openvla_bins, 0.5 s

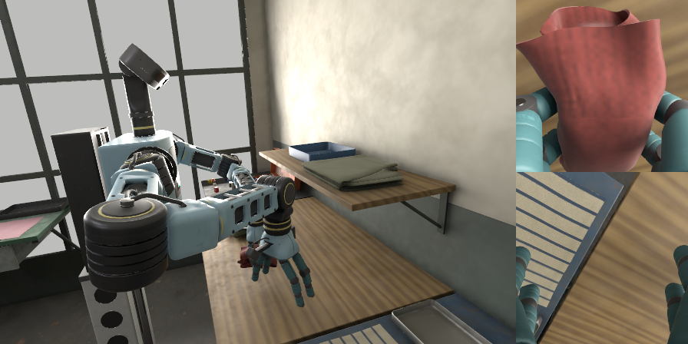R 53 254 625, 8 97 25, -71 -12 69, 112, tips 19 -66 131, 19 66 131, -19 66 131, -19 -66 131. L 5 298 939, 7 97 25, 17 -26 95, 19, tips 19 18 131, 19 -18 131, -19 -19 131, -19 18 131. Base. Camera 589, -8 -96 -25

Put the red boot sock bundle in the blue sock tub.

128 128 128 128 128 128 255 128 128 128 128 128 128 128 128 128 128 128 128 128 121 128 128 128 128 40 128 128 128 128 128 128 128 128 128 128 128 128 128 128 128
